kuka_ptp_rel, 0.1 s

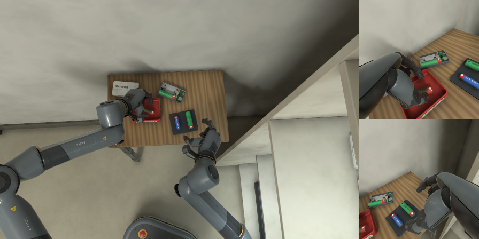R joints 39 20 -43 109 8 -85 107, 615 37 118, 28 58 -77, 85 -53 -8, 47, tips 17 3 124, 27 89 125, 6 44 75, -13 40 66. L joints 87 78 -105 106 68 -30 78, 648 239 54, -2 -35 -94, -99 -15 8, 18, tips 17 -23 123, 26 -71 125, 6 -44 75, -13 -40 67. Torso joints 577. Base. Camera 384 31 1176, 23 7 -97, 35 -94 2

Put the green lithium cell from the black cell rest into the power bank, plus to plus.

R: PTP_REL {A1 -0.02, A2 0.01, A3 -0.01, A4 0.11, A5 -0.03, A6 -0.07, A7 0.02}
R: GRIP(46.9)
L: PTP_REL {A1 0.49, A2 -1.27, A3 0.39, A4 -0.83, A5 3.38, A6 0.61, A7 -4.97}
L: GRIP(17.9)
